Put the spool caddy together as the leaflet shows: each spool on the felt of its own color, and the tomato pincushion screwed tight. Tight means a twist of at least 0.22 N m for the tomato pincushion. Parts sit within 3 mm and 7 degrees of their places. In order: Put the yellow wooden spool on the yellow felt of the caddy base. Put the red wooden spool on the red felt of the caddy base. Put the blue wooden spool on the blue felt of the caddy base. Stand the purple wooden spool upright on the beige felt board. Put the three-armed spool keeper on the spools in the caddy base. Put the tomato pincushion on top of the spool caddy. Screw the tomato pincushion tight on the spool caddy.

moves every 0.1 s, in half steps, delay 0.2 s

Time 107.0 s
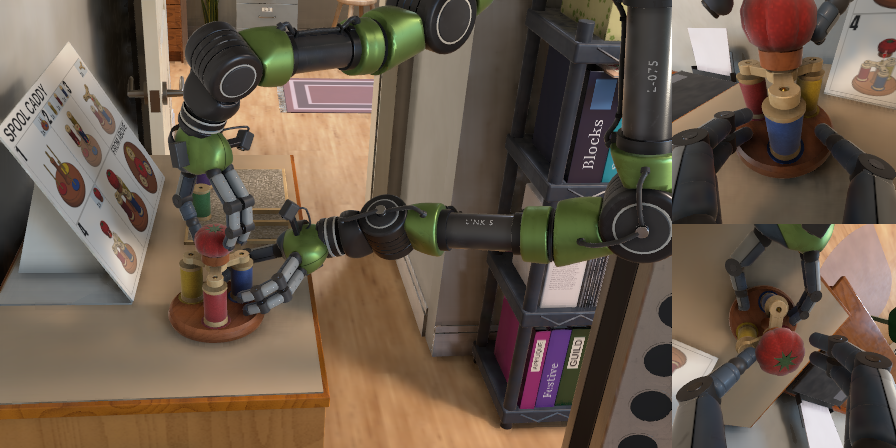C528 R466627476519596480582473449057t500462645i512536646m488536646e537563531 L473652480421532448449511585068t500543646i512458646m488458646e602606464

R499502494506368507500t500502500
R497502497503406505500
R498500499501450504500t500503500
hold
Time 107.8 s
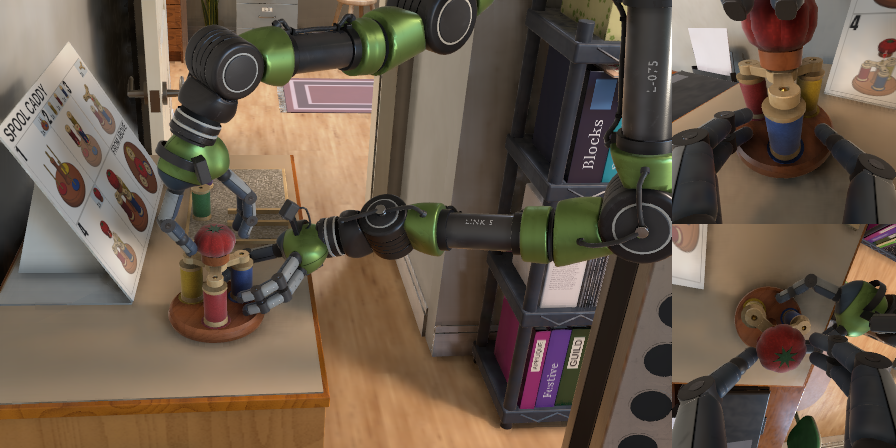C528 R466627475520597509587478544055t500463646i512536646m488536646e537563531 L473652480421532448449511585068t500543646i512458646m488458647e602606464

Rt500500499
R494504501t500500499
hold
Rt500500501
hold
Lt500508499
hold
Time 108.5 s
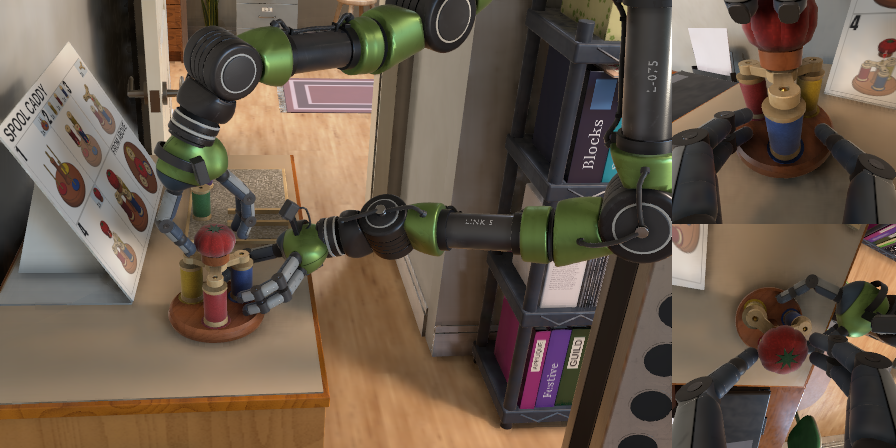C528 R465628475521597509587478544056t500463645i512536646m488536646e537563531 L473652480421532448449511585068t500543646i512458646m488458647e602606464

hold
R497502503t500505499i500495500m500495500 Lt500507500
R497504503500502500500
R497502503500504500500t500505500i500495500m500495500
R497502503500510500500t500499500i500500501m500495500
R497502505498528499500t500502500i500498500m500498500
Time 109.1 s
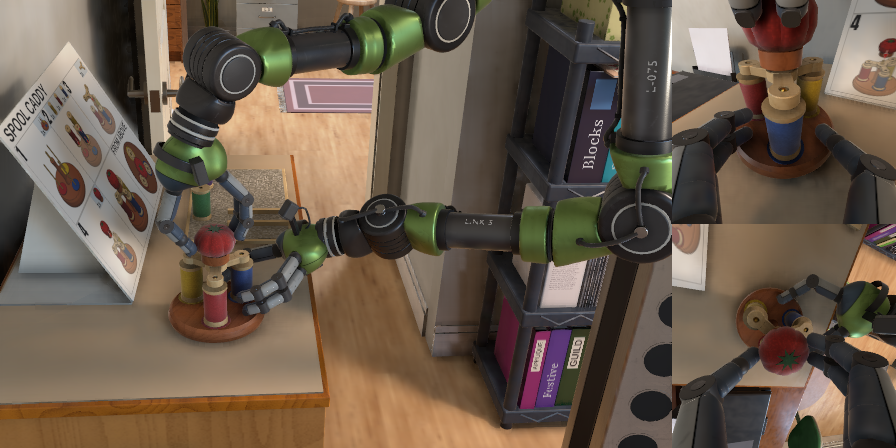C528 R465628475521597509588478543049t500466645i512532646m488532646e537562531 L472652480421532448449512585068t500543645i512458646m488458647e602606464

R497502505497552497500t500507498i500495499m500496499
R497502507495588495500t500512497i500492498m500493498 Lt500507501
R498502509495616495500i500492498m500492498
R500502508493636496500t500511498i500492499m500492499
